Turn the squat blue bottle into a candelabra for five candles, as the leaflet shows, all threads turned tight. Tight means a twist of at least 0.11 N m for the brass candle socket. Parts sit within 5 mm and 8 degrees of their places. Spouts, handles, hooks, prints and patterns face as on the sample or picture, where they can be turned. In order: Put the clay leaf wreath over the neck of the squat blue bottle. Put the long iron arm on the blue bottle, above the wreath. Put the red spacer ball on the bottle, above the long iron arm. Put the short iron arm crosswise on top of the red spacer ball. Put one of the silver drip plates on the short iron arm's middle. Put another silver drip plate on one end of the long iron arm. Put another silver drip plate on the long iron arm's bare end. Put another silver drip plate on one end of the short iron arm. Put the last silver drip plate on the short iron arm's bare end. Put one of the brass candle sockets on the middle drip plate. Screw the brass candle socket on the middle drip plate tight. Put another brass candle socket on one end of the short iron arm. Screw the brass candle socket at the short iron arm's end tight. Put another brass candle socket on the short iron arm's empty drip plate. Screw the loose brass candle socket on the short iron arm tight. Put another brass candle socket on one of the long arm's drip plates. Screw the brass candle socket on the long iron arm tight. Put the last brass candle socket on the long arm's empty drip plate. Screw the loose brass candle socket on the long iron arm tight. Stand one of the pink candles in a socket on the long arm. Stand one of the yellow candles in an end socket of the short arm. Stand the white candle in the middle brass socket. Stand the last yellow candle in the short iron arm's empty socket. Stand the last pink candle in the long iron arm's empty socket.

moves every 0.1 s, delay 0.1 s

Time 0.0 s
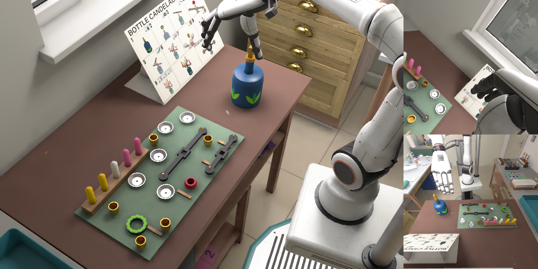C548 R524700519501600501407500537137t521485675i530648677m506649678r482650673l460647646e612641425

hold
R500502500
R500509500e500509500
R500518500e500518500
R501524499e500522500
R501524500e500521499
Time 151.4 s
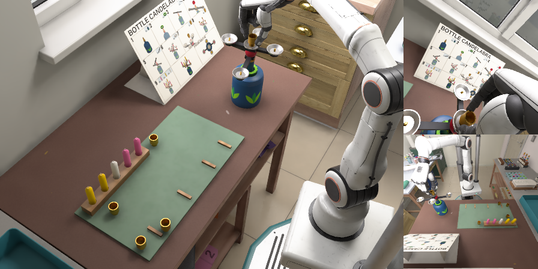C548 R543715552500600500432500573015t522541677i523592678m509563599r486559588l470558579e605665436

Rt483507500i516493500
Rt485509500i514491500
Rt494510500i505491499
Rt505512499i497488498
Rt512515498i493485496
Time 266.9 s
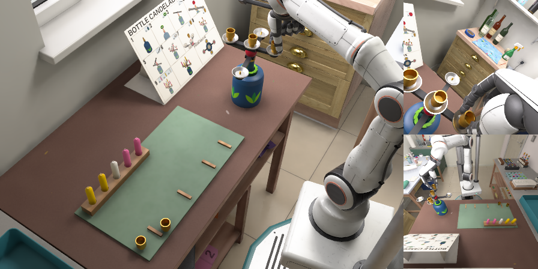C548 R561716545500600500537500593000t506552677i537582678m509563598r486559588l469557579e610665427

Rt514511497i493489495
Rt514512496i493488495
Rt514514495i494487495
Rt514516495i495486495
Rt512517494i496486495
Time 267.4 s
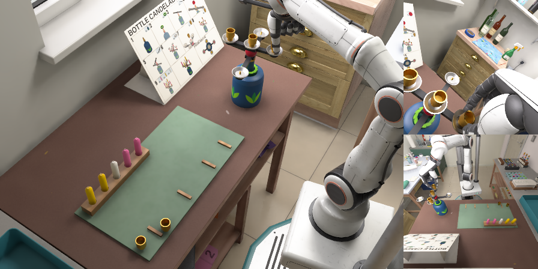C548 R561716545500600500537500593008t514546677i528587678m509563598r486559588l469557579e610665427

Rt510518494
Rt503499499i498503500
Rt501496499i499506500
Rt499497500i502505500
Rt492500500i507502500
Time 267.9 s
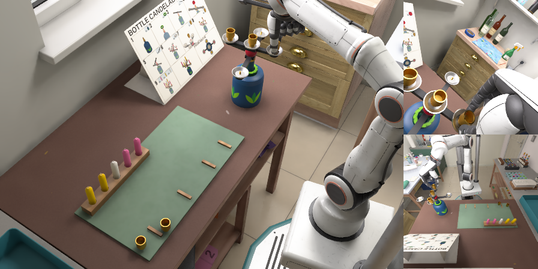C548 R561716545500600500537500593014t521542677i522591678m509563598r486559588l469557579e611665427

Rt485504500i514497500
Rt483508500i516493500
Rt489509500i511491500
Rt499511500i502490499
Rt508514499i495487497
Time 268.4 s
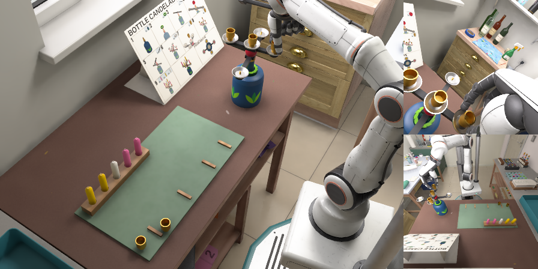C548 R561716545500600500537500593006t503548677i540587678m509563598r486559588l469557579e610665427

Rt512515498i493485496
Rt513509499i494489497
Rt513509498i494490496
Rt514509497i494490495
Rt514511497i493490495
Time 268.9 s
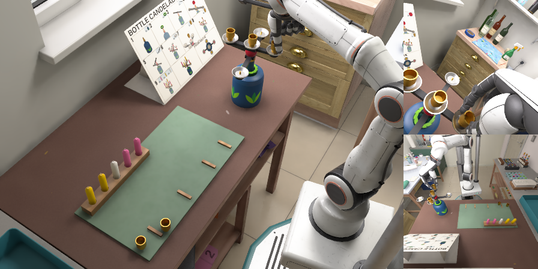C548 R561715545500600500537500593000t507551677i537582678m509563598r486559588l469557579e610665427

Rt515512496i493489495
Rt515513496i493488495
Rt514515495i494487495
Rt513517495i495486495
hold
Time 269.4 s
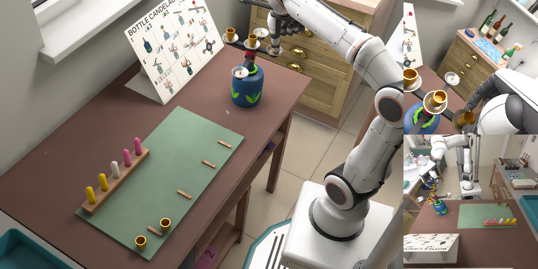C548 R561716545500600500537500593009t516545677i527587678m509563598r486559588l469557579e611665427

Rt503500499i497502500
Rt502497499i499505500
Rt501497499i500505500
Rt496498500i505503500
Rt488502500i512499500
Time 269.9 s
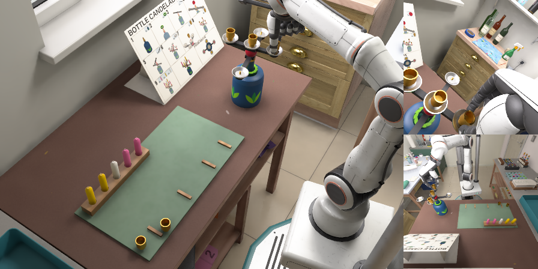C548 R561716545500600500537500593015t521542677i522592678m509563598r486559588l469557579e611665427

Rt483507500i516494500
Rt485509500i514492500
Rt494510499i505491499
Rt505512499i497488498
Rt511515498i492485496
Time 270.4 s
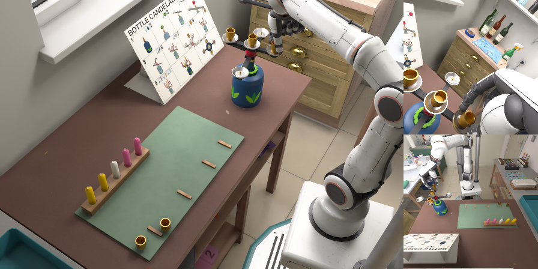C548 R561716545500600500537500593003t502550677i541585678m509563598r486559588l469557579e610665427

Rt514510500i494489497
Rt513509499
Rt514509498i495490496
Rt514510497i493490495
Rt514511497i492489495
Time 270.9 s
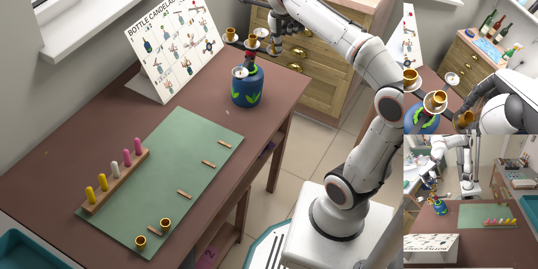C548 R561715545500600500537500593001t507551677i537583678m509563598r486559588l469557579e610665427

Rt515513496i493488495
Rt515514495i494487495
Rt514516495i495486495
Rt512517495i496486495
Rt505500500i496501500
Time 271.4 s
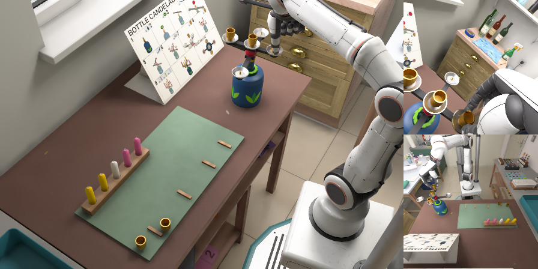C548 R562716545500600500537500593009t517545677i526588678m509563598r486559588l469557579e611665427

Rt502498499i498504500
Rt501496499i500505500
Rt498498499i503504499
Rt491500500i509501500
Rt484505500i514496500
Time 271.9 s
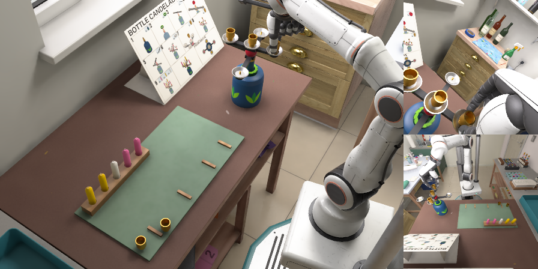C548 R561716545500600500537500593016t521541676i523593678m509563598r486559588l469557579e610665427

Rt483509500i515492500
Rt490510500i509491500
Rt501511499i501489498
Rt510514499i494486497
Rt513515498i493485496
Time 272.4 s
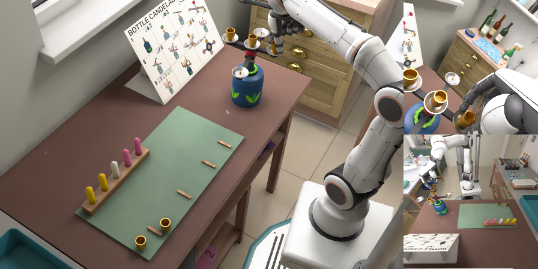C548 R561716545500600500537500593000t503552677i540583677m509563598r486559588l469557579e610665427

Rt514509499i494489497
Ri494490496
Rt515510498i494490495
Rt515511497i493489495
Rt515512496i493489495
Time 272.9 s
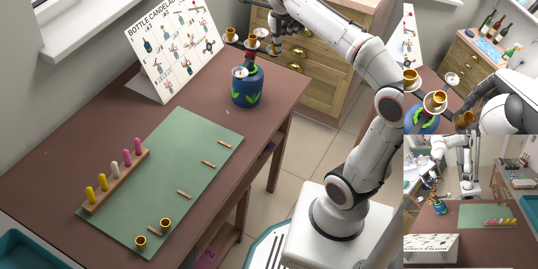C548 R561715545500600500537500593003t507550677i535584678m509563598r486559588l469557579e610665427

Rt515514495i493487495
Rt514515495i494486495
Rt512517495i495486495
hold
Rt502500499i498503500
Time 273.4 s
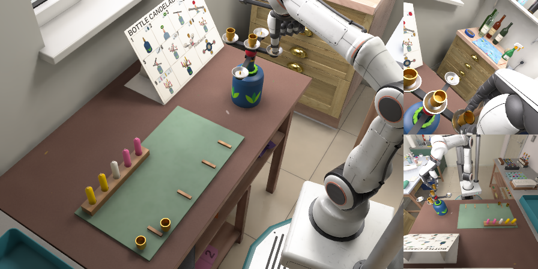C548 R562716545500600500537500593010t519544677i524588678m509563598r486559588l469557579e611665427

Rt501497499i500506500
Rt499497499i501505500
Rt494499500i506502500
Rt487503500i513498500
Rt483507500i516493500
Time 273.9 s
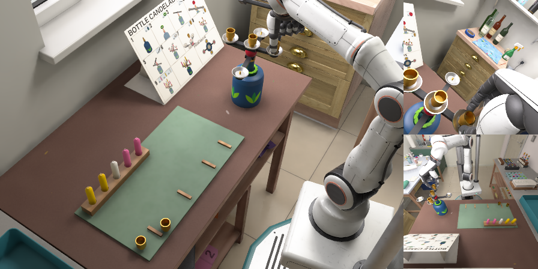C548 R561716545500600500537500593016t519541677i524593678m509563598r486559588l469557579e610665427

Rt487509500i512491500
Rt496510499i504490499
Rt506513499i496488497
Rt512515498i493486496
Rt514510499i494489496
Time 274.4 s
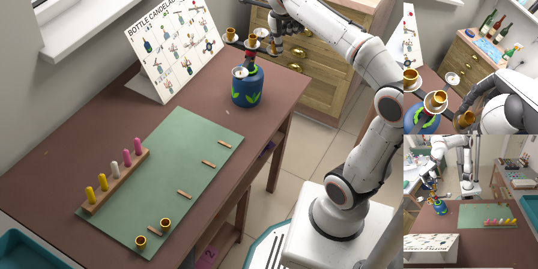C548 R561716545500600500537500593000t504552676i539582677m509563598r486559588l469557579e610665427

Ri494490497
Rt514510498i494490496
Rt513511497i493489495
Rt514512496i493489495
Rt514513495i493488495
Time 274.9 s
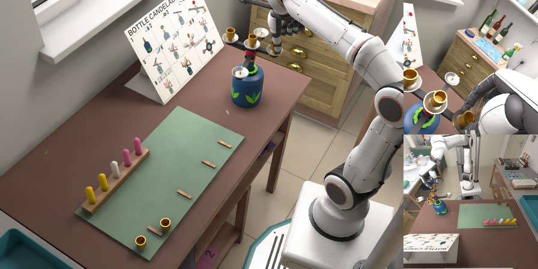C548 R561715545500600500537500593004t509549677i534585678m509563598r486559588l469557579e611665427

Rt514515495i494487495
Rt513516495i495486495
Ri497486495
Rt504501499i497502500
Rt502498499i499505500
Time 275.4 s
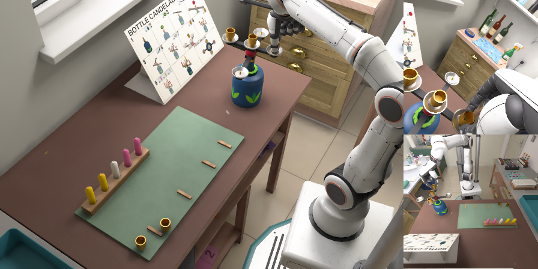C548 R561716545500600500537500593010t520544677i523588678m509563598r486559588l469557579e611665427

Rt501497499i499505500
Rt497498500i504503500
R500500500t489501500i510500500
Rt483506500i515495500
Rt484509500i514492500
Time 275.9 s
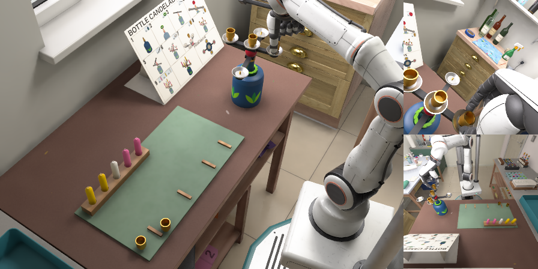C548 R561716545500600500537500593016t517541677i527593678m509563598r486559588l469557579e610665427

Rt493510499i508491499
Rt503512499i499489498
Rt511514498i494486496
Rt512514498i493486496
Rt513509499i494490497
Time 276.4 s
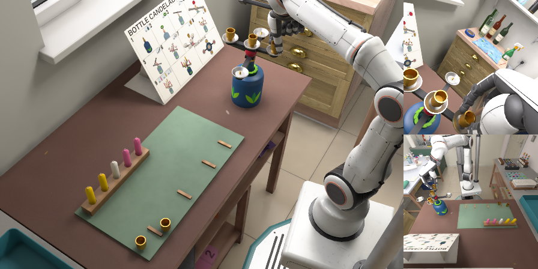C548 R561716545500600500537500593000t504553676i539581677m509563598r486559588l469557579e610665427

Rt514509499
Rt514510498i493490496
Rt514511497i493489495
Rt515513496i493489495
Rt515514495i494488495
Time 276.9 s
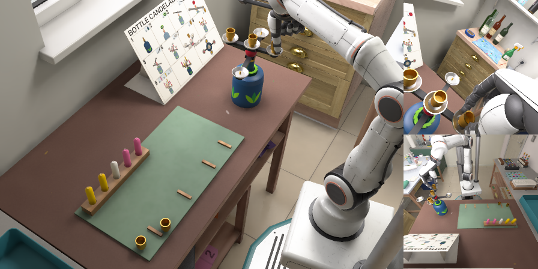C548 R561716545500600500537500593004t509549677i534584678m509563598r486559588l469557579e610665427

Rt514516495i494487495
Rt512517494i495486495
Rt510518494
Rt503499499i499503500
Rt501496499i500506500
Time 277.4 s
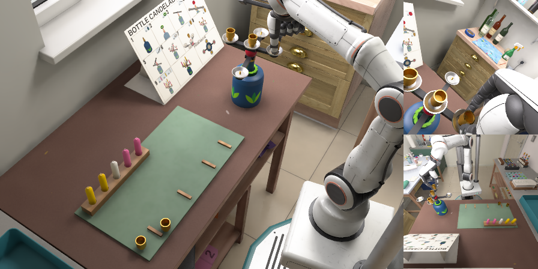C548 R561716545500600500537500593010t521544677i522588678m509563598r486559588l469557579e611665427

Rt498497500i502505500
Rt492500500i507502500
Rt485504500i514497500
Rt483508500i516492500
Rt489509500i511491500
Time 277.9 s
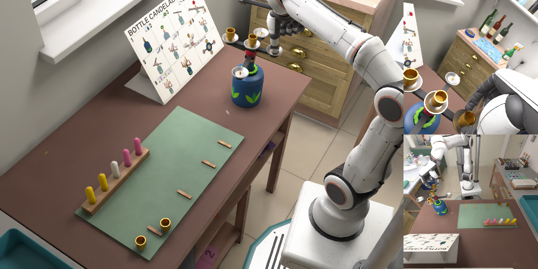C548 R561716545500600500537500593015t513542677i530592678m509563598r486559588l469557579e610665427

Rt499511500i502490499
Rt508514499i495487497
Rt512515497i493485495
Rt513510499i494490497
Rt514509498i494490496
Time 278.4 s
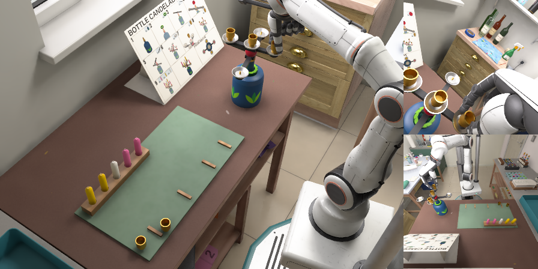C548 R561716545500600500537500593000t505553677i539581677m509563598r486559588l469557579e610665427

Rt514509498i493490496
Rt514511497i493490495
Rt515512496i493489495
Rt515514495i493488495
Rt515515495i494487495
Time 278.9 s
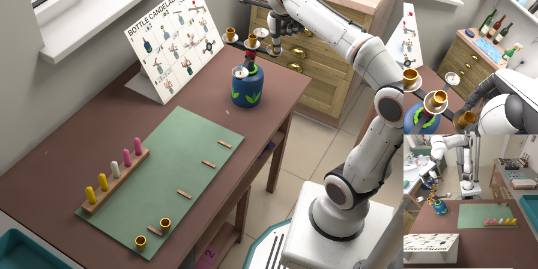C548 R561716545500600500537500593006t511547677i532586678m509563598r486559588l469557579e610665427

Rt513517495i495486495
hold
Rt503500499i498502500
Rt501497499i500505500
Rt499497499i500505500
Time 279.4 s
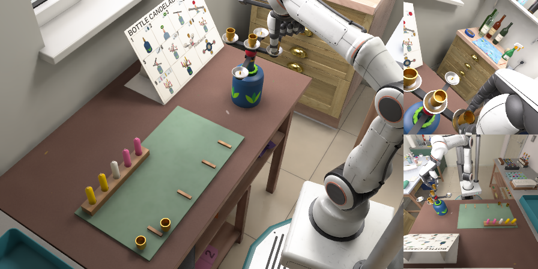C548 R561716545500600500537500593011t522544677i522589678m509563598r486559588l469557579e611665427

Rt495498500i505503500
Rt488502500i512499500
Rt483507500i516494500
Rt485509500i513492500
Rt494510499i505491499
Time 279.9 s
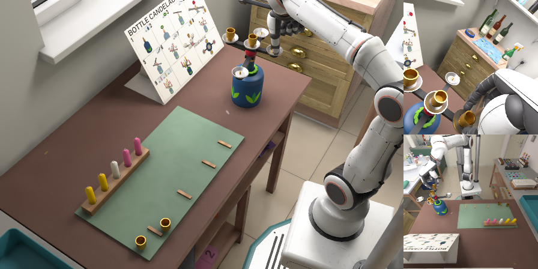C548 R561716545500600500537500593013t509543677i534591678m509563598r486559588l469557579e610665427

Rt505512499i497488498
Rt511515498i493485496
Rt514510500i494489497
Rt514510499
Rt514510498i494490496
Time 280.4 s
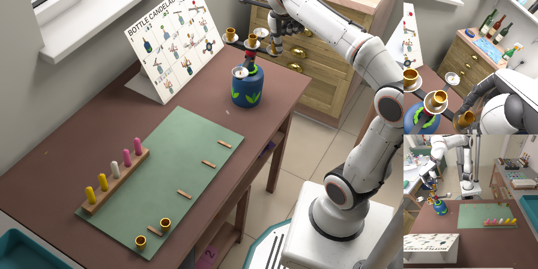C548 R561716545500600500537500593000t505552677i537582678m509563598r486559588l469557579e610665427

Rt514511497i493489495
Rt515511496i493489495
Rt515513496i493488495
Rt515514495i494487495
Rt514516495i494486495
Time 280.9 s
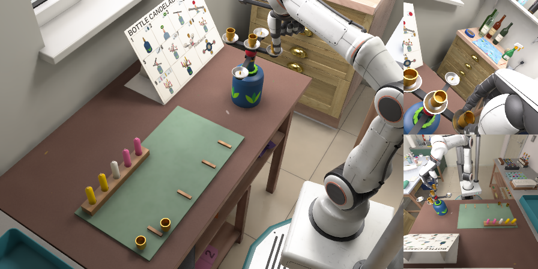C548 R561716545500600500537500593007t511547677i530586678m509563598r486559588l469557579e611665427

Rt513517495
Rt506500500i496502500
Rt505498500i498504500
Rt505496500i499506500
Rt500498500i503504500
